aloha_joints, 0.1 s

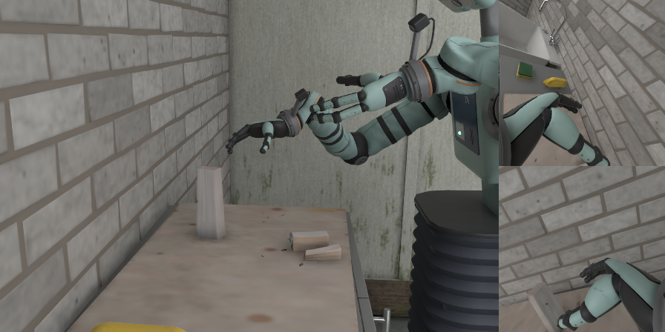R joints 59 19 -36 103 34 -76 131, 586 76 178, 31 84 -45, 94 -35 -1, 69, tips 13 -1 105, 18 80 106, 3 80 106. L joints -66 88 88 144 -149 57 -17, 420 363 325, 86 -49 -10, -41 -81 42, 81, tips 13 10 103, 18 -89 104, 3 -89 105. Torso joints 218. Camera 454 1212 411, 11 -97 -23, -99 -11 0
[-1.159, 1.536, 1.532, 2.514, -2.592, 0.991, -0.296, 1.00, 0.013, 0.010, 0.103, 0.018, -0.089, 0.104, 0.003, -0.089, 0.105, 1.024, 0.326, -0.635, 1.792, 0.601, -1.329, 2.284, 0.85, 0.013, -0.001, 0.105, 0.018, 0.080, 0.106, 0.003, 0.080, 0.106, 0.218]

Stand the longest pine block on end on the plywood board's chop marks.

done
